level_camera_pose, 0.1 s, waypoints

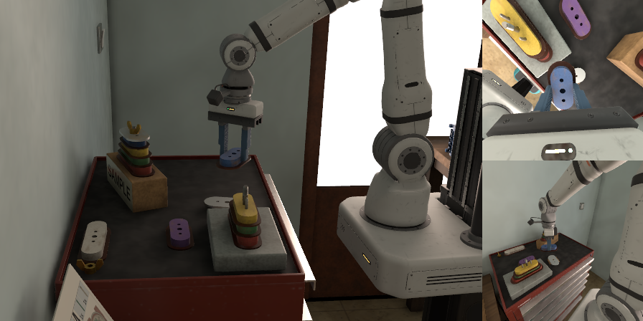R -2 455 1301, -1 100 0, -91 -1 42, 39. Base. Camera 1568, 1 34 94, 100 -3 0
R499614575499600500409499542039 B500500500

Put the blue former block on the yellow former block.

R503609556499600500401499513030
